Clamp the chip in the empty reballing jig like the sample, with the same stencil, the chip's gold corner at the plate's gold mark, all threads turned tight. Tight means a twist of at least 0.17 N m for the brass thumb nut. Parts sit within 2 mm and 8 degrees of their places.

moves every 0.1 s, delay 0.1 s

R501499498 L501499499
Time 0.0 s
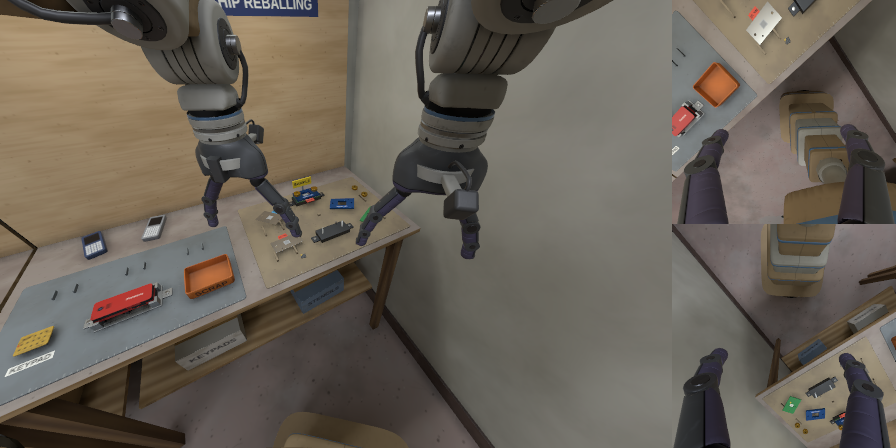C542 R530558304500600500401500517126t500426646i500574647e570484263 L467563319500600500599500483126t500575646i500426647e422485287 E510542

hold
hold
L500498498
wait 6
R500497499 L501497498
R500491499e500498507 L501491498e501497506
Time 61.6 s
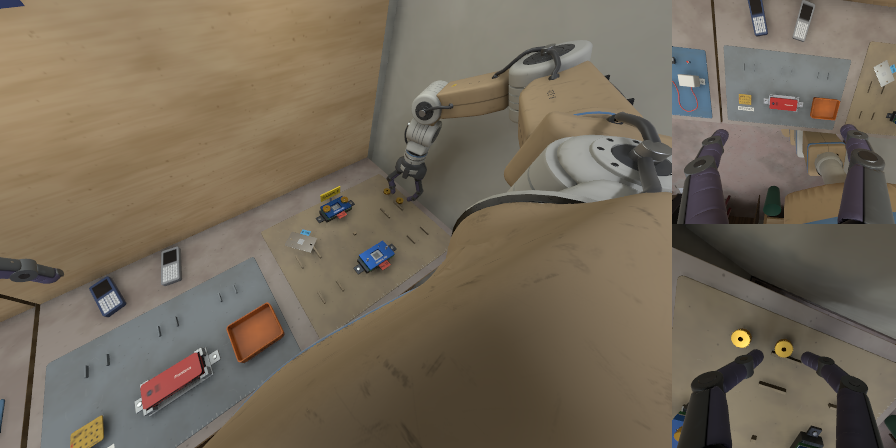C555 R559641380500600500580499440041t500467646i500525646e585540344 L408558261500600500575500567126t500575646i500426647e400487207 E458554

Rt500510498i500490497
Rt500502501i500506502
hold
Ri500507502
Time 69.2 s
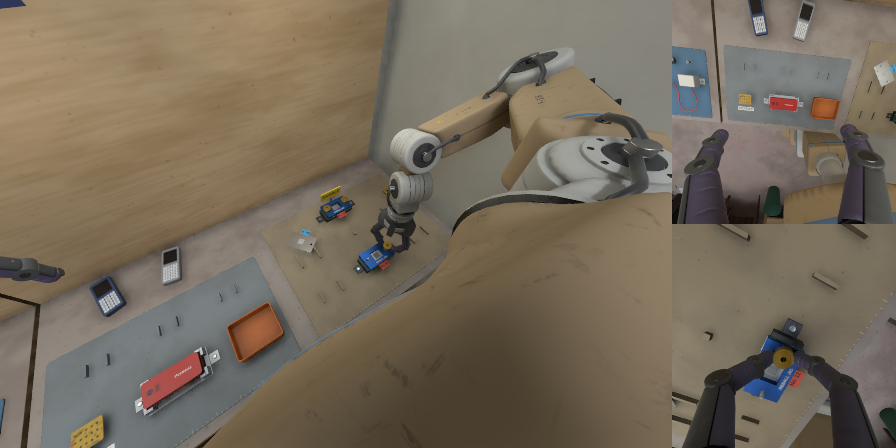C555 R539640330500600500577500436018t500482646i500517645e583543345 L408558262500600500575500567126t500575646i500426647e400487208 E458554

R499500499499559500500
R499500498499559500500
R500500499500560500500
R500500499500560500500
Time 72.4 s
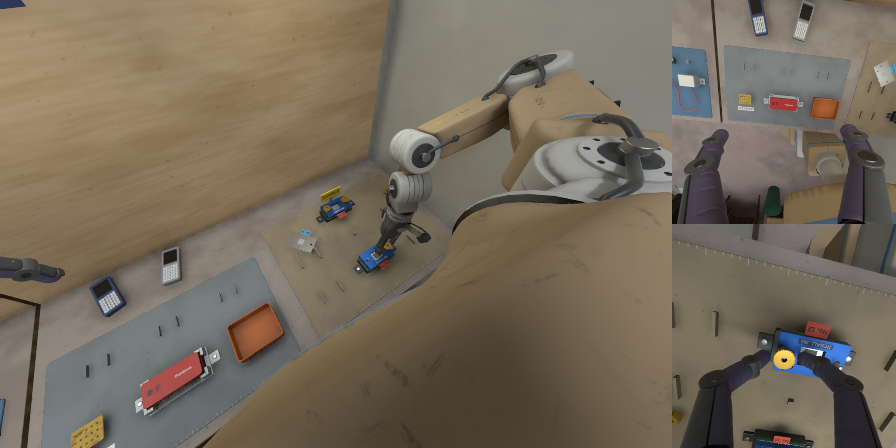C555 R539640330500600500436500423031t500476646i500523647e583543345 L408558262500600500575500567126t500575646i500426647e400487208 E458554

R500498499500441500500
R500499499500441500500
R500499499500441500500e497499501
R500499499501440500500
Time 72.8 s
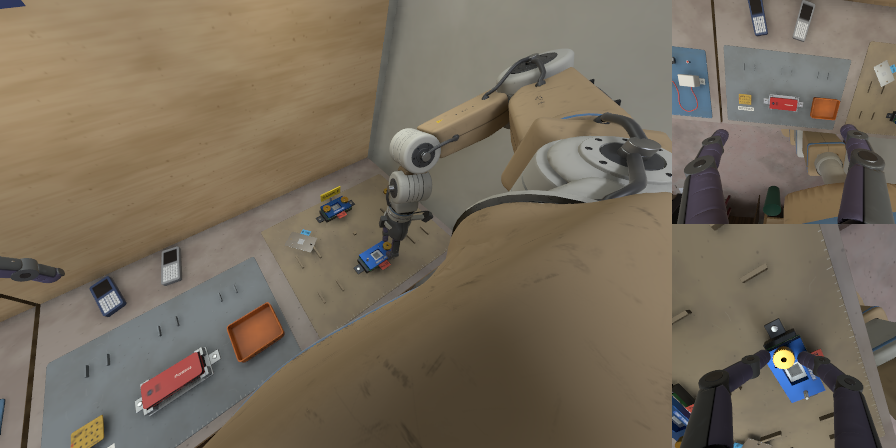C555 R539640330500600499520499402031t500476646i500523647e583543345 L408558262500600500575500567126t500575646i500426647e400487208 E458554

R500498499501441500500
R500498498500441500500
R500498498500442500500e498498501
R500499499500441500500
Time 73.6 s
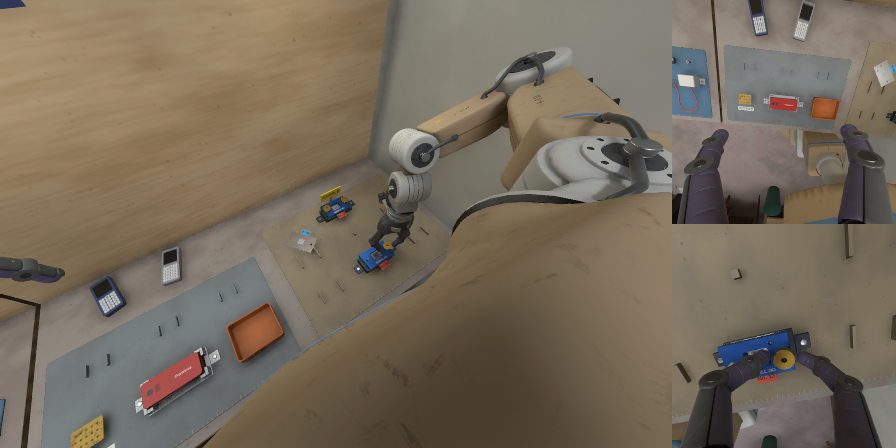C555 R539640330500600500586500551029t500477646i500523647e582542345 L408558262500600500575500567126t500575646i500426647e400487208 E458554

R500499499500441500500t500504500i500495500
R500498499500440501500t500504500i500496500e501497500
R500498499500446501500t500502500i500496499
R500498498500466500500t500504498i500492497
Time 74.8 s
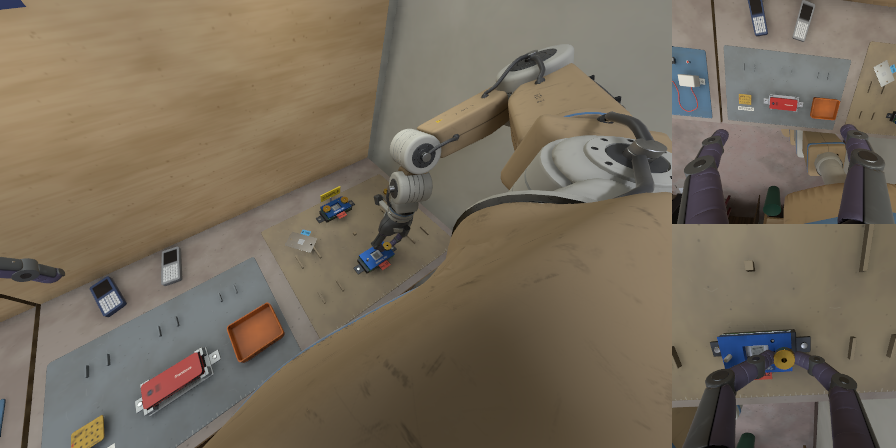C555 R539640330500600500594500535018t500482646i500517647e582542345 L408558261500600500575500567126t500575646i500426647e400487208 E458554

R500498498500559500500
R500498498500560500500
R500499498500559500500e499499501
R500499498501560500500
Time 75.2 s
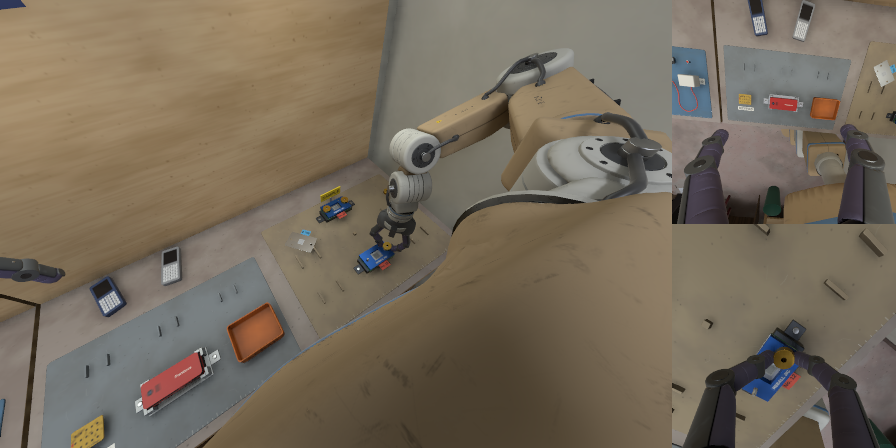C555 R539640330500600500580500440018t500482646i500517647e582542345 L408558261500600500575500567126t500575646i500426647e400487208 E458554

R500498499501560500500
R500498499500560500500
R499499499500559500500
R499499499500559500500e497498502
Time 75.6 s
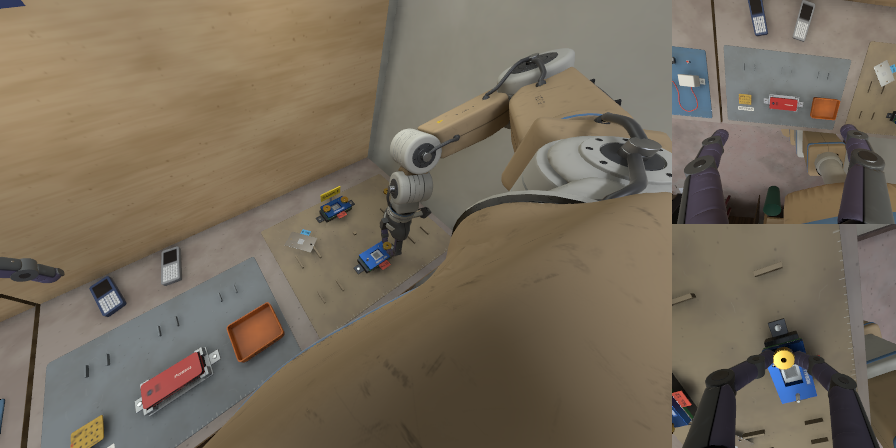C555 R539640330500600500514500401018t500482646i500517647e583543345 L408558261500600500575500567126t500575646i500426647e400487208 E458554

R500498499500559500500
R500498499500560500500
R500499499500560500500
R500499499500559500500
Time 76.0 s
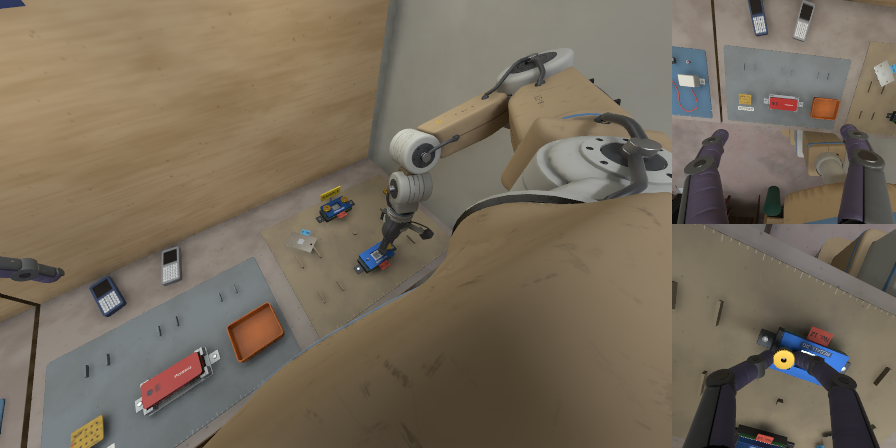C555 R539640330500600500425500434018t500482646i500517647e583543345 L408558262500600500575500567126t500575646i500426647e400487208 E458554

R500498499500561500500e499498501
R500498499500561500500
R500499499500558500500
R500499499500558500500
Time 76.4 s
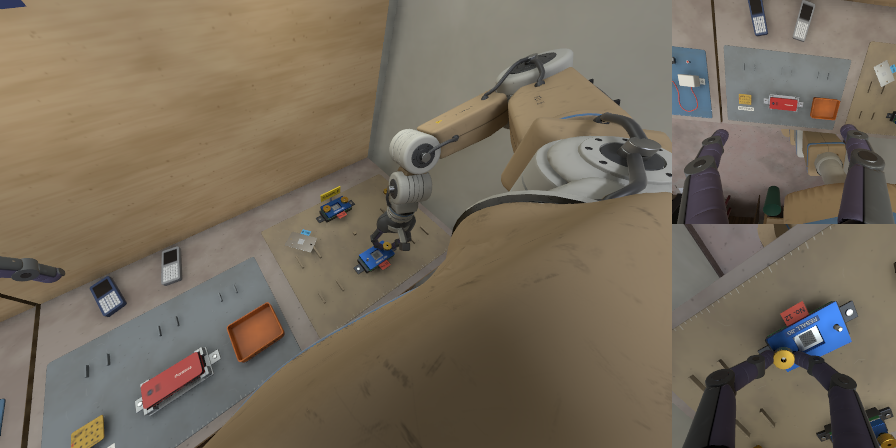C555 R539640330500600500400500508018t500482646i500517647e583543345 L408558262500600500575500567126t500575646i500426647e400487208 E458554

R500498499500559500500
R500498499500559500500e499498501
R500498499500556500500
R500499499500534500500
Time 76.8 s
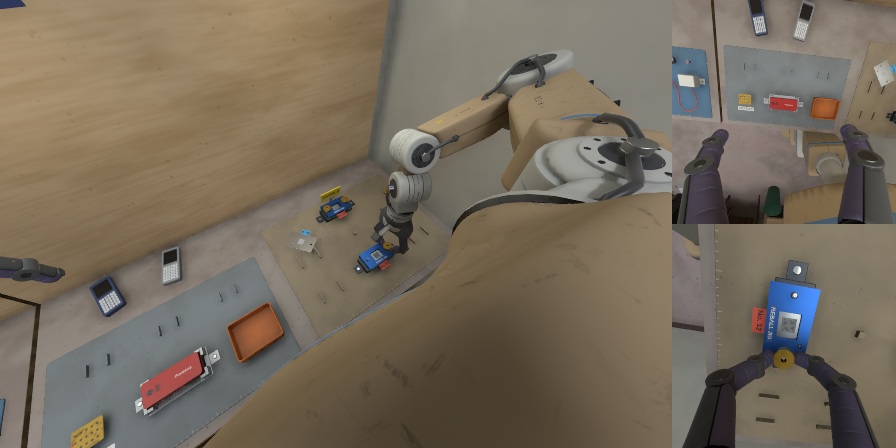C555 R539640330500600500451500587018t500482646i500517647e583543345 L408558262500600500575500567126t500575646i500426647e400487208 E458554

hold
hold
hold
Rt500504499i500494498
R500498499501496500500t500501500i500499500
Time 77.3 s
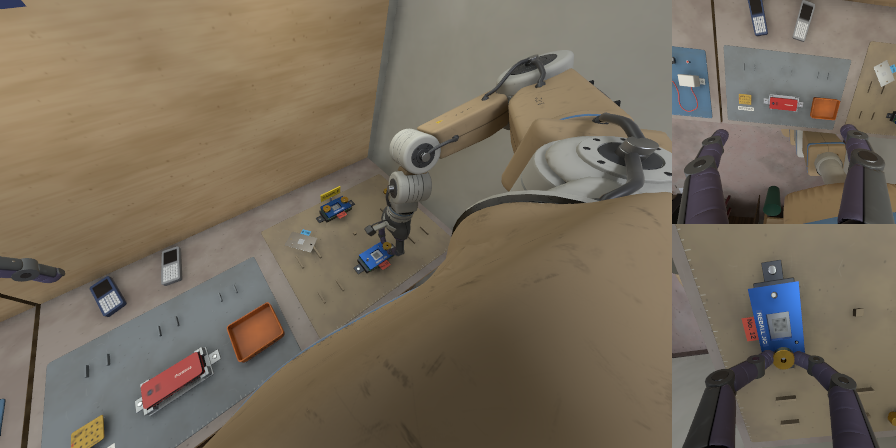C555 R539640330500600500460500592019t500482646i500517647e583543345 L408558262500600500575500567126t500575646i500426647e400487208 E458554

R500498498501475500500t500498500i500502500
R500499498500453500500t500496500i500504500
R501499499500444500500t500494499i500506499
R500498499500441500500i500506499e498498501
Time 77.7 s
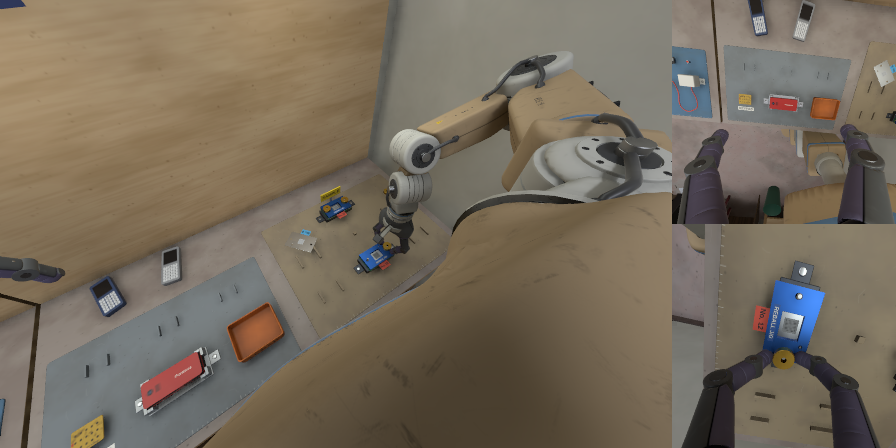C555 R539640330500600500417500555027t500477646i500521647e583544345 L408558262500600500575500567126t500575646i500426647e400487208 E458554

R500498499500440500500t500498500i500503500
R500498498500440500500
R500499498500440500500
R500499499500440500500e496499501
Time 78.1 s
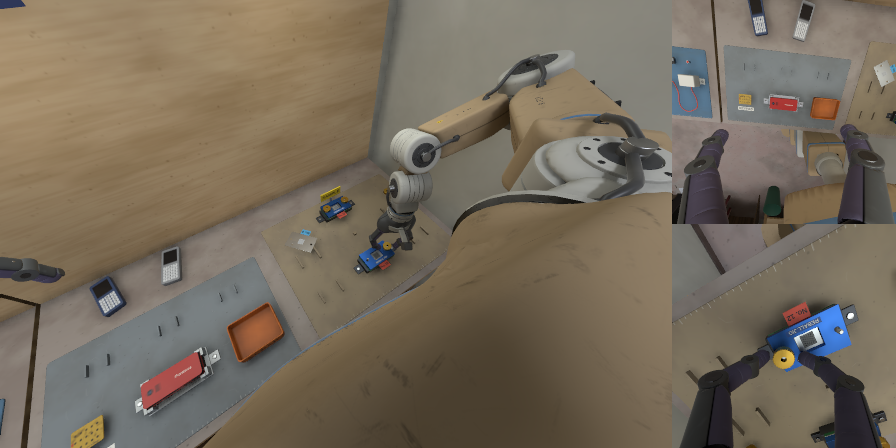C555 R539640330500600500405500468032t500475646i500524647e583543345 L408558262500600500575500567126t500575646i500426647e400487208 E458554

R500498499501441500500
R500498499501441500500
R500499498500441500500
R500499499500441500500e497498501
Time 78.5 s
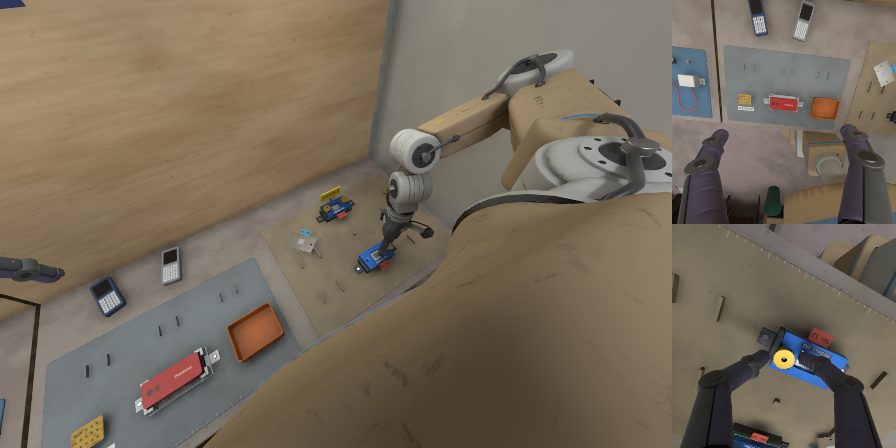C555 R539640330500600500464500407032t500475646i500524647e583543345 L408558262500600500575500567126t500575646i500426647e400487208 E458554

R500498499500440500500
R500498499500441500500
R500499498500440500500
R500499498501440500500e496498502
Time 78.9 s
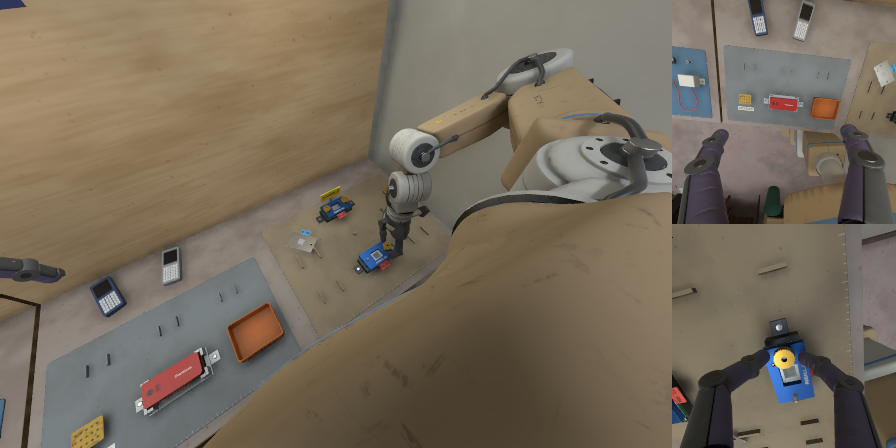C555 R539640330500600499541499409032t500475646i500524647e583543345 L408558262500600500575500567126t500575646i500426647e400487208 E458554

R500498499501441500500
R500498499500441500500
R500498499500440500500
R500498499500441500500
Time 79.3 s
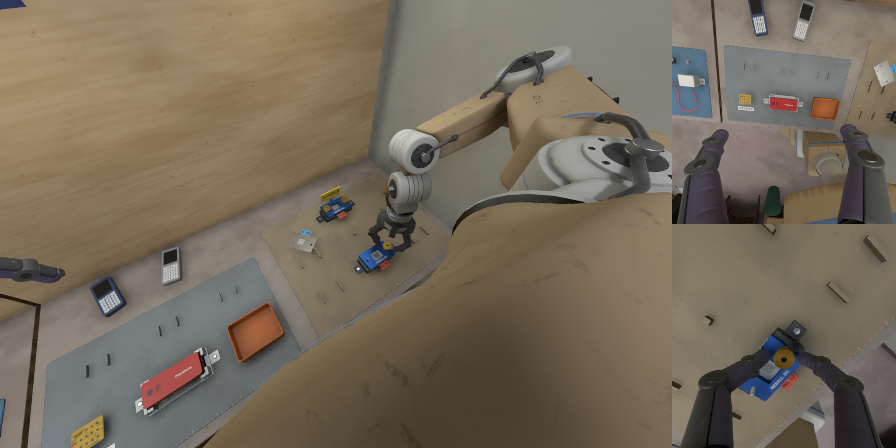C555 R539640330500600500597500475032t500475646i500524647e582542345 L408558262500600500575500567126t500575646i500426647e400487208 E458554

R500499498500441500500e498499501
R500499498500441500500t500505500i500495500
R500498499500442500500
R500498499500442500500t500505500i500495500
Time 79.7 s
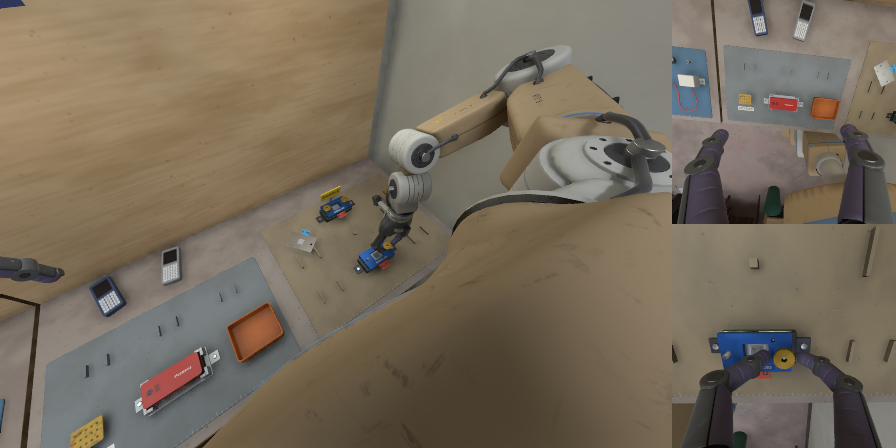C555 R539640330500600500573500569025t500479646i500521647e582542345 L408558261500600500575500567126t500575646i500426647e400487208 E458554

R500499499500442500500e498498501
R500499499500445500500t500504499i500494498
R500498499500466500500t500507498i500490497
R501498498500492500500t500509496i500487495
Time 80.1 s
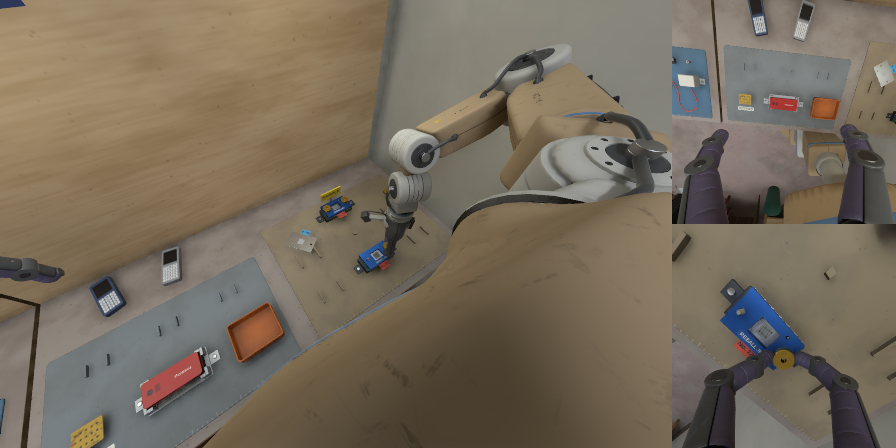C555 R539640330500600500511500599021t500481646i500518646e582542346 L408558262500600500575500567126t500575646i500426647e400487208 E458554

R500498498500523500500t500509497
R500498499500547500500t500509497
R500498499500557500500i500488496e498498501
R500498498500559500500
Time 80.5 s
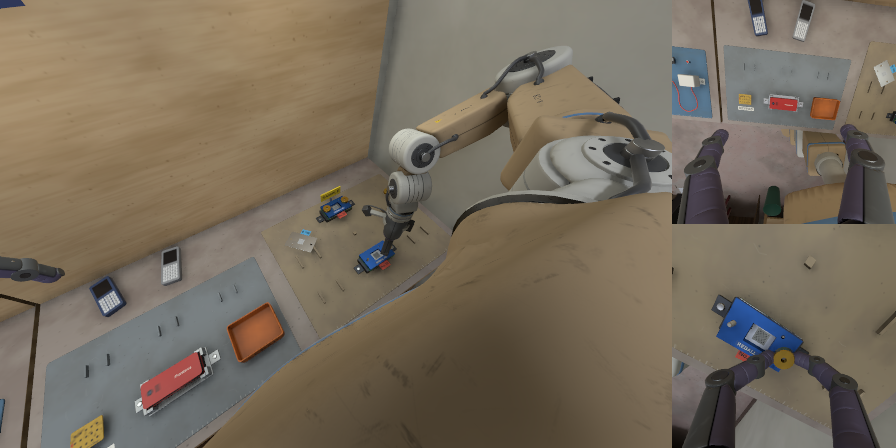C555 R539640330500600500561500580018t500482646i500517646e582542345 L408558261500600500575500567126t500575646i500426647e400487208 E458554

R500498498500559500500
R501498499500559500500
R500498499500560500500
R500498498501559500500e497499501
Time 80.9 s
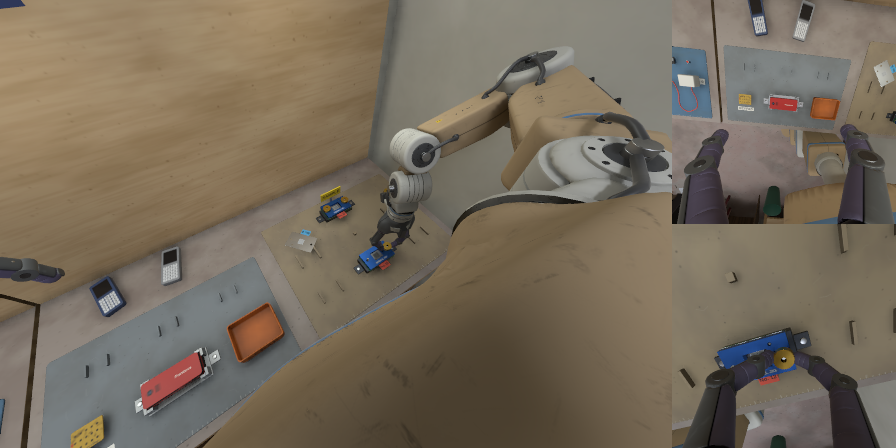C555 R539640330500600499599500514018t500482646i500517646e583542345 L408558261500600500575500567126t500575646i500426647e400487208 E458554

R500498498501559500500
R500498498500559500500
R500498498500560500500
R500498498500559500500
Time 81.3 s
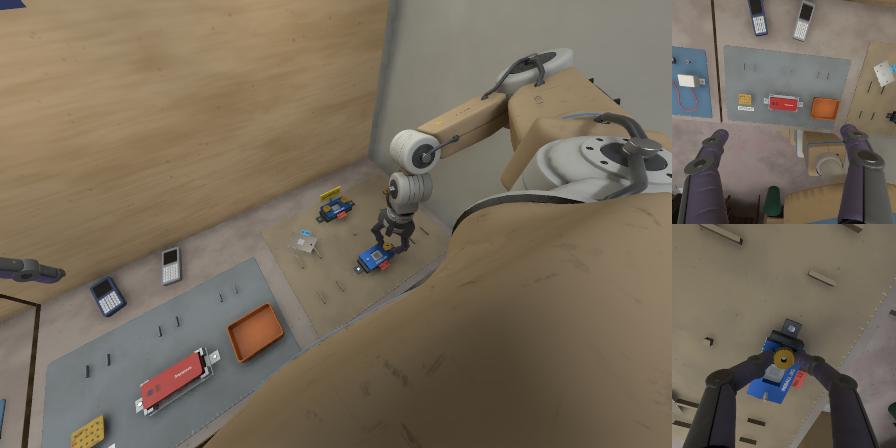C555 R539640330500600500564500423018t500482646i500517646e583543345 L408559261500600500575500567126t500575646i500426647e400487208 E458554

R500498499500559500500e497498501
R500498499500559500500
R499498499500558500500
R499498499500559500500
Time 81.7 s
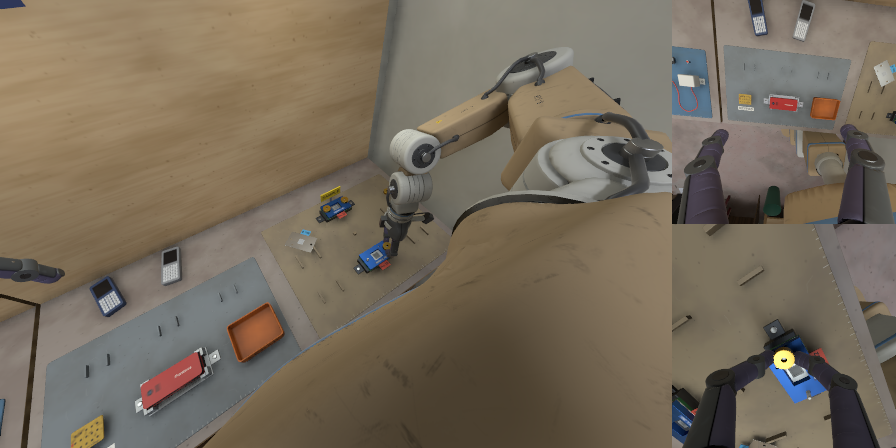C555 R539640330500600500481500402018t500482646i500517646e583543345 L408558261500600500575500567126t500575646i500426647e400487208 E458554

R500498499500560500500
R500498499500559500500e498500500
R499498499500559500500
R499498499500559500500
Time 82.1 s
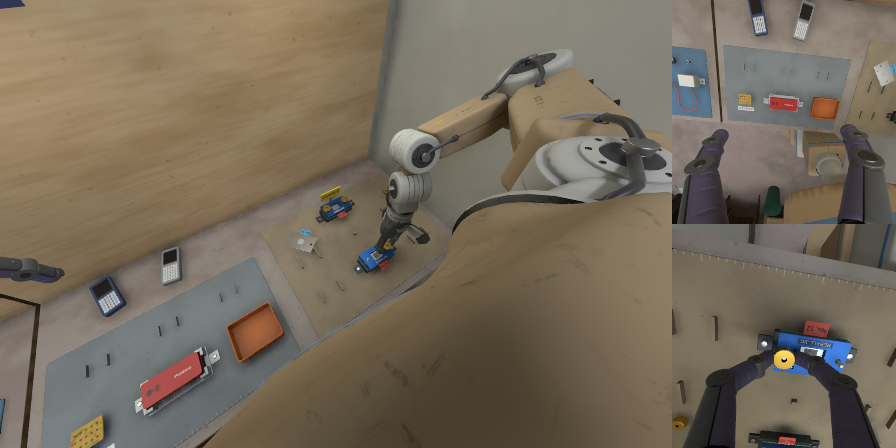C555 R539640330500600500417500444018t500482646i500517646e583543345 L408558262500600500575500567126t500575646i500426647e400487208 E458554

R500498499500559500500
R500498499500560500500e498499500
R500498499500560500500
R500498499500560500500
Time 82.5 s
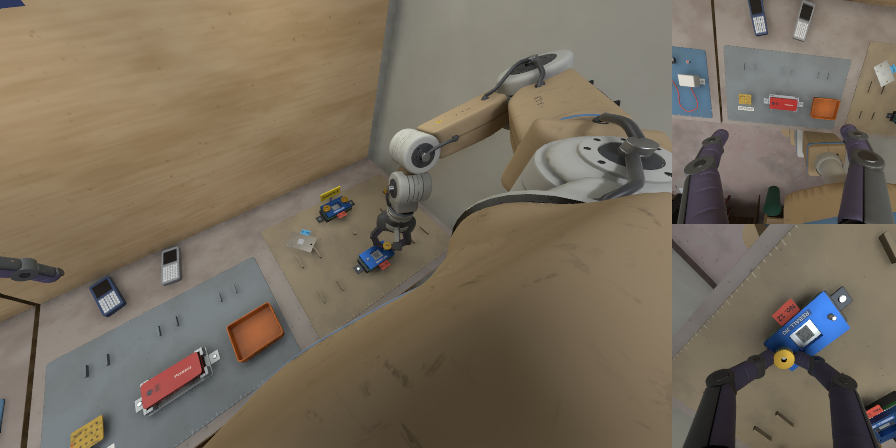C555 R539640330500600500405500530018t500482646i500517646e583543345 L408558262500600500575500567126t500575646i500426647e400487208 E458554

R500498499500558500500
R500498499500556500500e497499500
R500498499501535500500
hold
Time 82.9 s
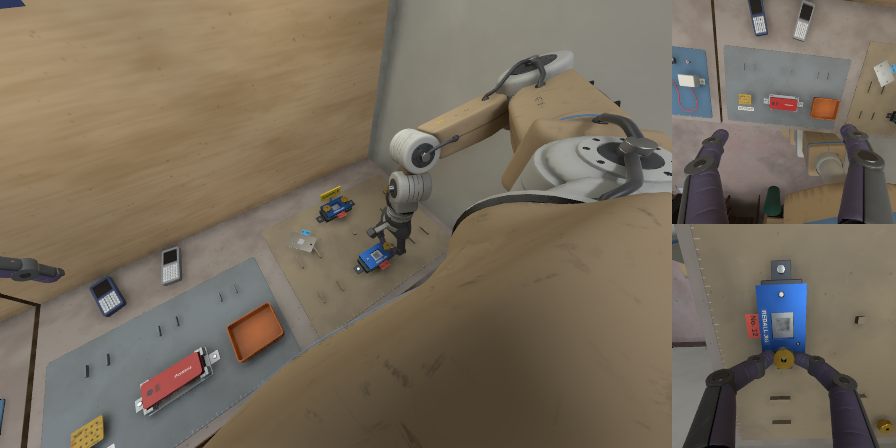C555 R539640330500600500459500591018t500482646i500517646e583543345 L408558262500600500575500567126t500575646i500426647e400487208 E458554

R500498499500502500500
hold
hold
Rt500507498i500491497
R500498499500495500500t500502499i500497499
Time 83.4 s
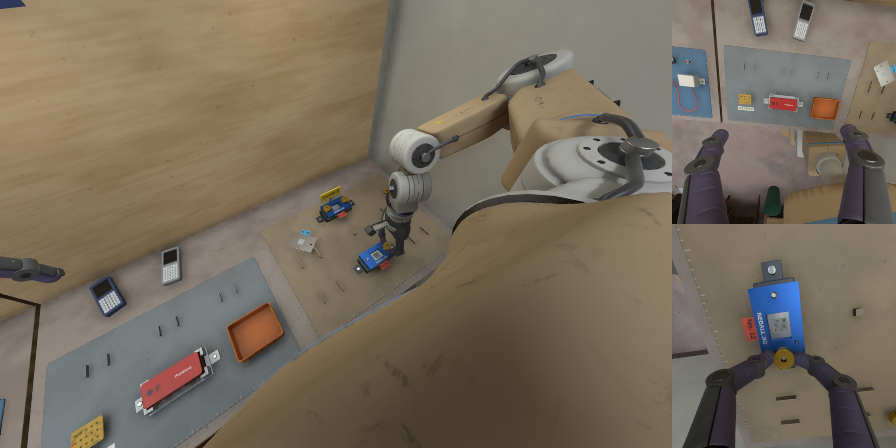C555 R539640330500600500461500592018t500482646i500517646e583543345 L408558262500600500575500567126t500575646i500426647e400487208 E458554

R500498499500475500500t500499500i500501500
R501498498500453500500t500497500i500503500
R501499498500444500500t500496500i500505500
R500499499500442500500t500495500i500505500
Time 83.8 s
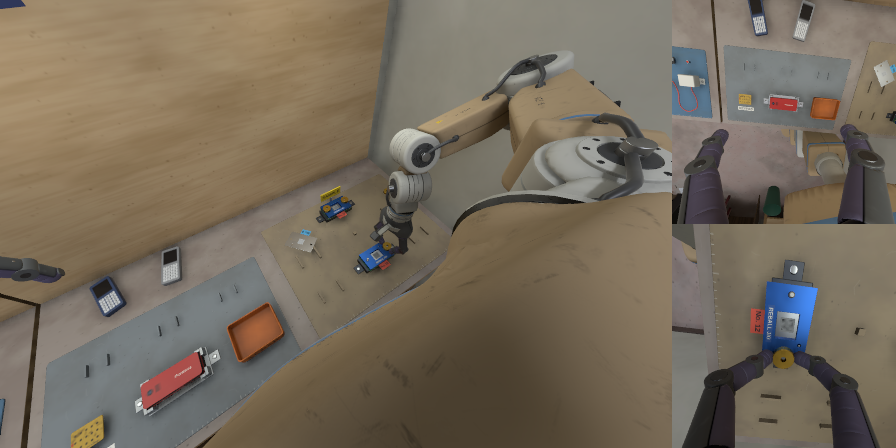C555 R539640330500600500423500563024t500479646i500520647e583544345 L408558262500600500575500567126t500575646i500426647e400487208 E458554

R500498499501441500500t500497500i500504500e495496502
R499498498501441500500i500502500
R500498498500440500500
R500499499500441500500
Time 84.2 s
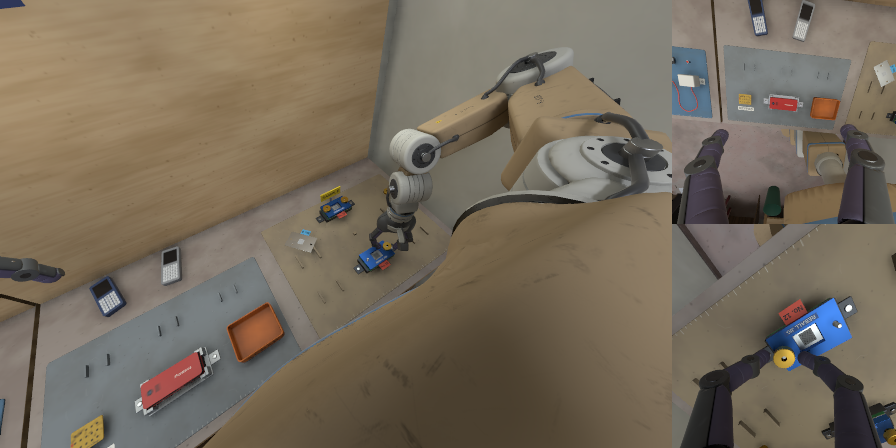C555 R539640330500600500400500491032t500476646i500524647e582543345 L408558262500600500575500567126t500575646i500426647e400487208 E458554

R500499499500440500500
R500499498500441500500
R500498498500440500500e496498501
R500498499500442500500
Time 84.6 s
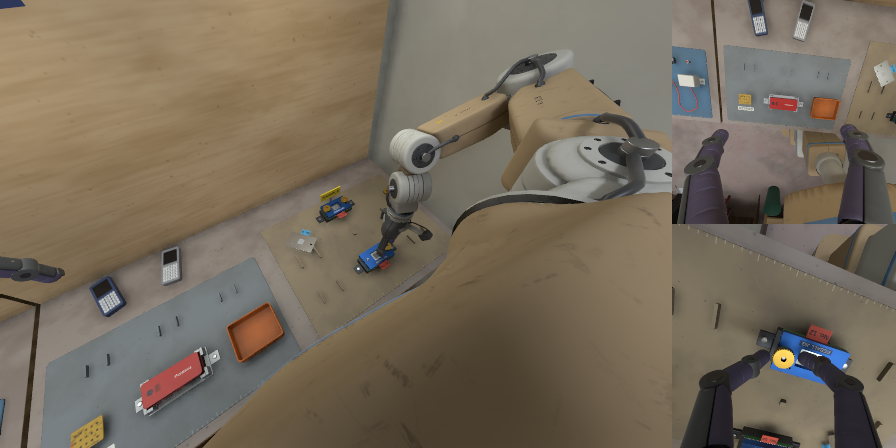C555 R539640329500600500455500410032t500476646i500524647e582543345 L408558262500600500575500567126t500575646i500426647e400487208 E458554

R500498499500442500500
R500499499501440500500
R500499499501440500500
R500498498500441500500e499497502
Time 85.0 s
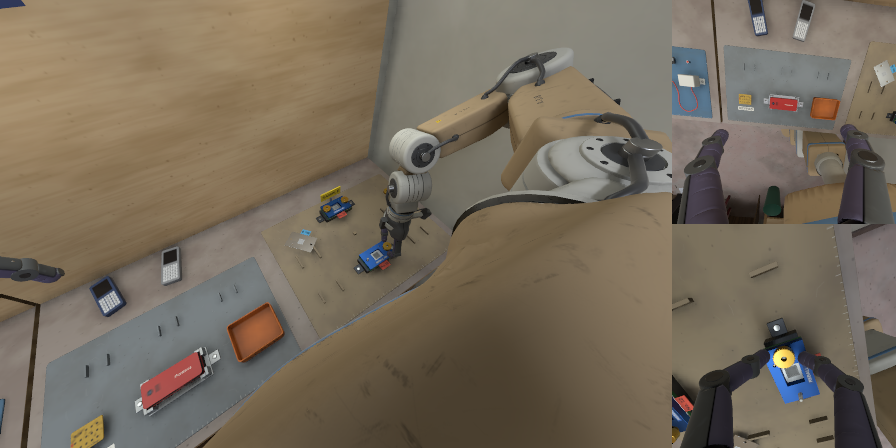C555 R539640330500600500541500409032t500476646i500524647e582543345 L408558262500600500575500567126t500575646i500426647e400487208 E458554

R500498499500440500500
R500498499500440500500
R500499499500442500500
R500499499500441500500e498499501
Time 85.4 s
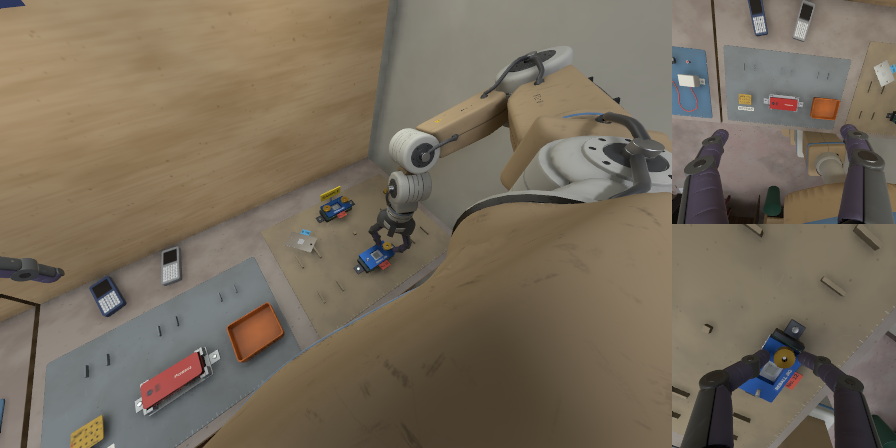C555 R539640330500600500597500476032t500476646i500524647e582543345 L408558262500600500575500567126t500575646i500426647e400487208 E458554

R500498499500441500500
R500498498500440501500t500506500i500495500
R500499498500440501500e500498500
R500499499500440500500t500506500i500495500
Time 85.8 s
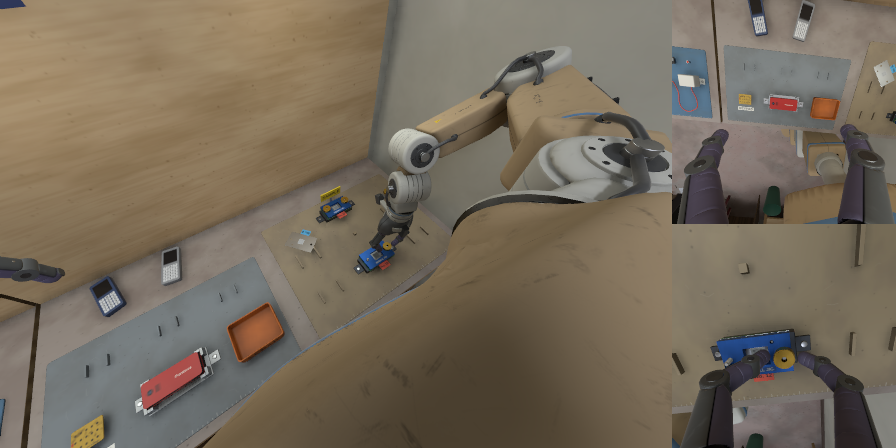C555 R539640329500600500580500560027t500479646i500522647e582542345 L408558262500600500575500567126t500575646i500426647e400487208 E458554

R500498499501440500500t500504500i500495500
R501498498500444500500t500504498i500496498
R501498499500466500500t500506497i500492497
R500499499500492500500t500508496i500488495
